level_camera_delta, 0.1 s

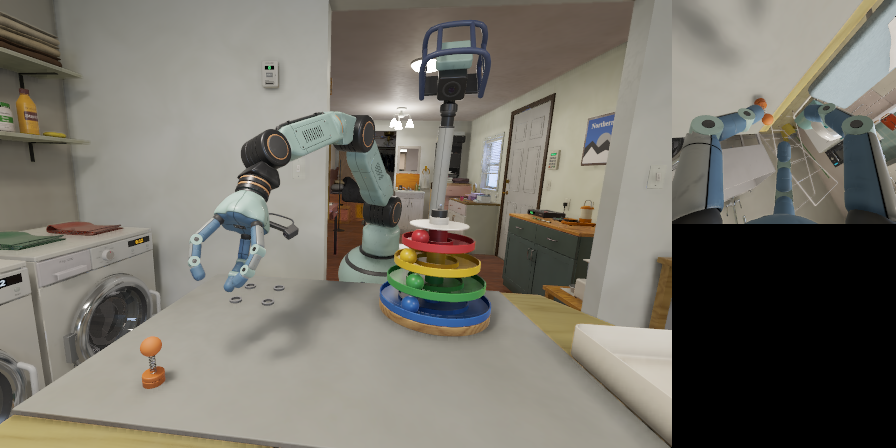R -175 168 455, -15 81 -57, 0 -57 -82, 53, tips 0 -35 147, 30 17 146, -30 17 147. Base. Camera 321, 0 17 99, 100 -2 0

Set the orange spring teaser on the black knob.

R457524482490514495501t500500500i500500501m500500500
